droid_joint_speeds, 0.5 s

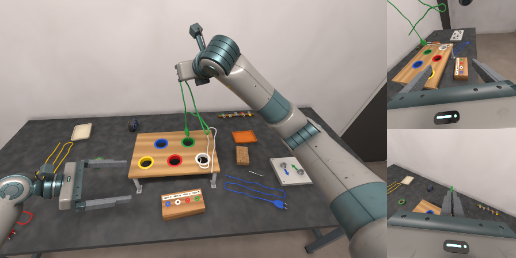R joints 67 17 -47 113 -148 94 43, 724 -3 469, 78 30 -55, 36 -93 0, 4. L joints -5 41 6 127 -84 69 -47, 451 207 246, 28 -87 -41, -95 -31 0, 128. Torso joints 829. Base. Head -3 43. Camera 138 -3 759, 73 -4 -68, -5 -100 0

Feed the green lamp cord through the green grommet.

[0.00, 0.00, 0.00, 0.00, 0.00, 0.00, 0.00, 1.00, 0.00, 0.00, 0.00, 0.00, 0.00, 0.00, 0.00, 0.00, 0.000, 0.000, 0.000, 0.000, 0.00, 0.00]
